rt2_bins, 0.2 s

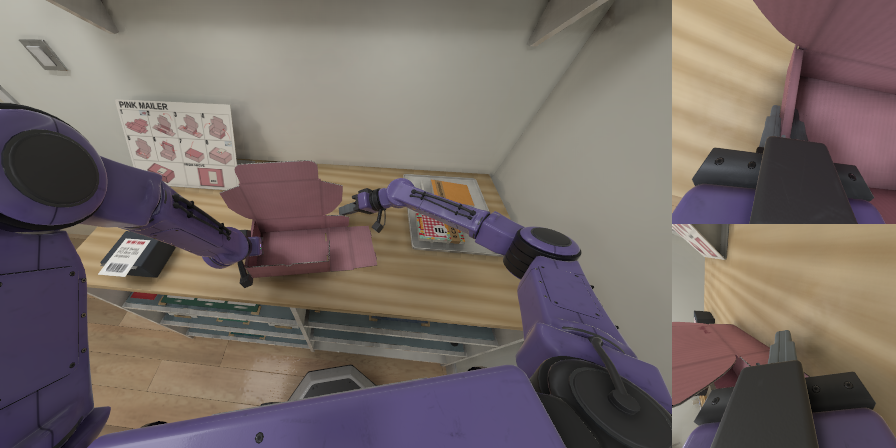R 634 -105 857, 31 73 -60, 30 -68 -67, 0. L 534 187 848, 54 -3 -84, -5 -100 0, 13. Base. Head -8 52. Camera 126 -10 1449, 61 -8 -79, -14 -99 0

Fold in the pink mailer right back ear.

0 99 127 130 128 128 128 255 128 128 128 128 128 128 255 128 128 128 128 128
